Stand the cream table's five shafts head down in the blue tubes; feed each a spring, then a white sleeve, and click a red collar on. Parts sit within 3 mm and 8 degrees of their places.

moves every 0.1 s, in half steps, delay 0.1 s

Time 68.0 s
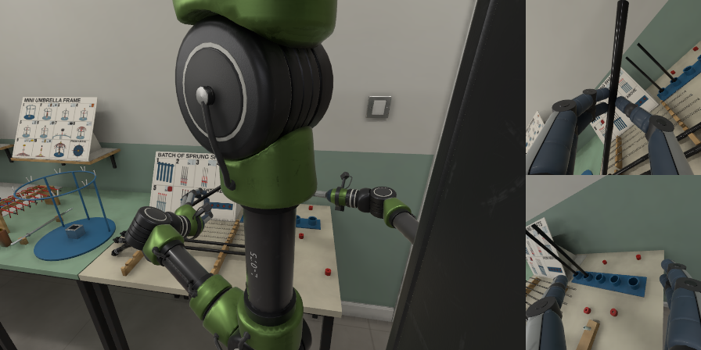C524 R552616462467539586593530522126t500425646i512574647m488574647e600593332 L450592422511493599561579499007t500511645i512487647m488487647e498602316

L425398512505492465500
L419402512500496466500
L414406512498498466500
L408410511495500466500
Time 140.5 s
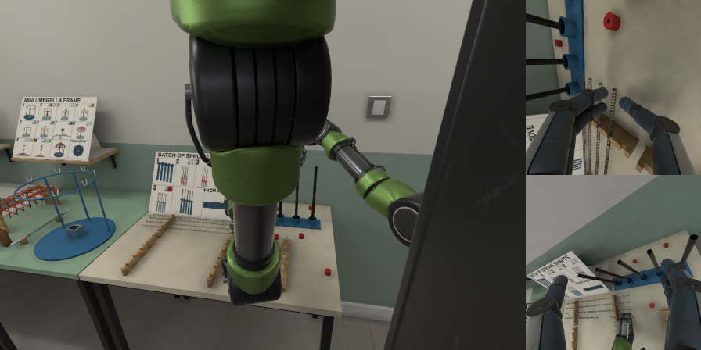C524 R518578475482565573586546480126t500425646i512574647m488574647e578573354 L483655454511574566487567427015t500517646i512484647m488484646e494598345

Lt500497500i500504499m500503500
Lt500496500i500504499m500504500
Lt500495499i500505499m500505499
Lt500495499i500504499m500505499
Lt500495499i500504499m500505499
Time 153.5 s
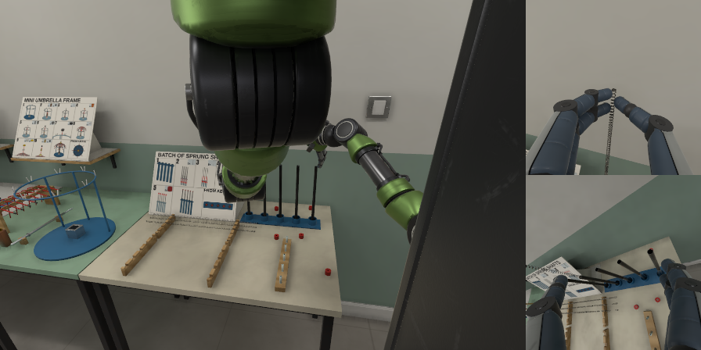C524 R535578472481565574586547480126t500425646i512574647m488574647e587580350 L497499491500499600600499500002t500509645i512490646m488490646e487570386

L507634493
L504636496
L501638496
L501638496
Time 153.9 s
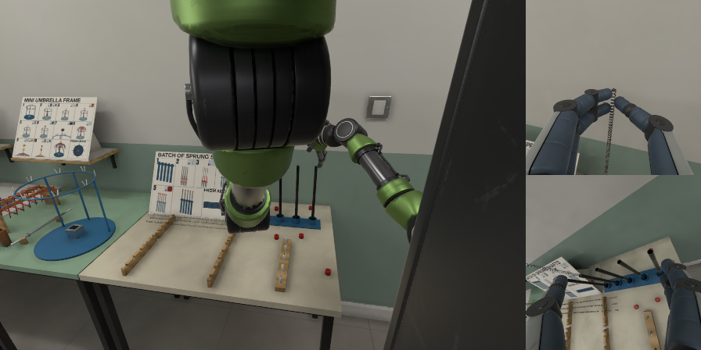C524 R535578472482565574586547480126t500425646i512574647m488574647e587580350 L498522490501498600600500499002t500509645i512490646m488490646e490582373

L501636496
L501636496
L501638496
L501638496
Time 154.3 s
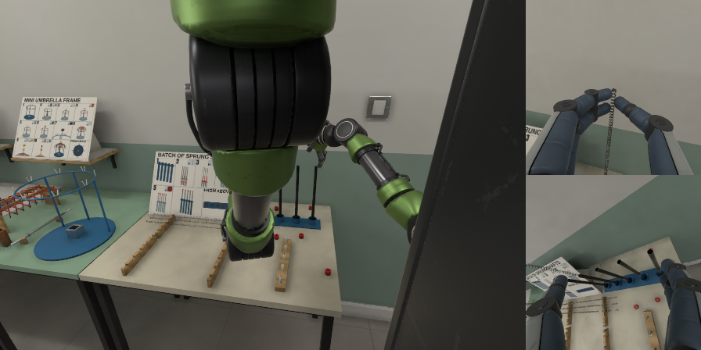C524 R535578472482565574586547480126t500425646i512574647m488574647e587580350 L498545490501498600600500499002t500509645i512490646m488490646e491590362

L500638497
L501636499
L501636499
L501634496
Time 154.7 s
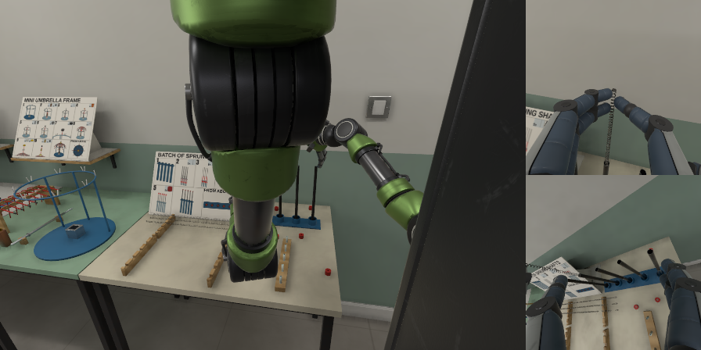C524 R535578472482565574586547480126t500425646i512574647m488574647e587580350 L498567490501498600600500499002t500509645i512490646m488490646e493594353

L501628496
L501612496
L501586496
L501558496
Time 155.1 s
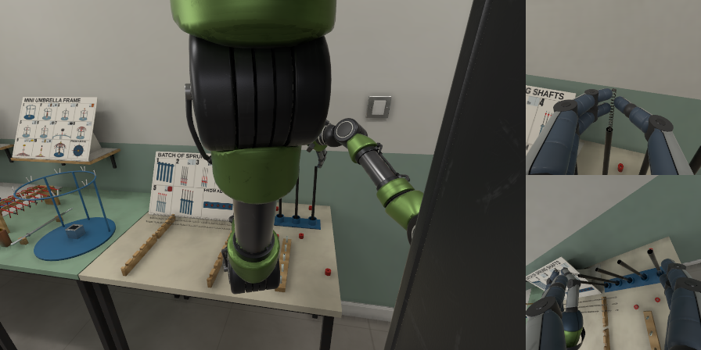C524 R535578472482565574586547480126t500425646i512574647m488574647e587580350 L498587490501498600600500499002t500509645i512490646m488490646e493596349

L501532499
hold
hold
hold
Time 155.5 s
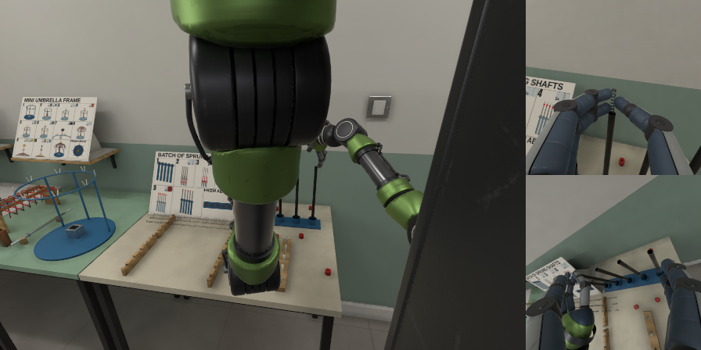C524 R535578472482565574586547480126t500425646i512574647m488574647e587580350 L498591490501499600600500499002t500509645i512490646m488490646e493596349

hold
L501496496
Lt500497499i500504498m500504498
L502498490t500499500i500501500m500501500
R503498497 L502500482t500501500i500499500m500499500
L502500465t500502500i500497500m500498500
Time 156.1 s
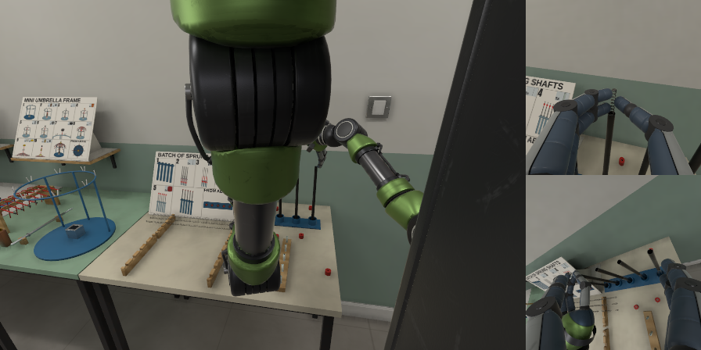C524 R535578472482565574586547480126t500425646i512574647m488574647e587580350 L498591489501499600600500499004t500510646i512490646m488489646e493597348

L502502451500500503500t500503500i500496500m500496500
L497518445498502518500t500504500i500496500m500496500
L491540445495506538500t500505500
R501498499 L484560449494510556500
